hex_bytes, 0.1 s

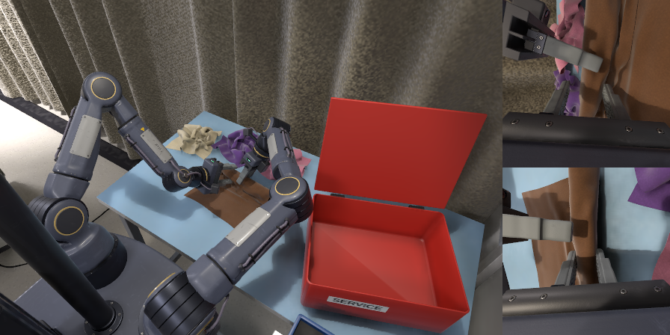R -28 834 752, -49 86 -17, 55 45 70, 27. L -72 819 763, 67 49 56, -31 86 -39, 49. Base. Camera 868, 0 72 70, 100 0 0

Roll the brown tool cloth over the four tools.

7FC80380E7A58097E3C777C17F17AF7A17FA7FC87B800800800
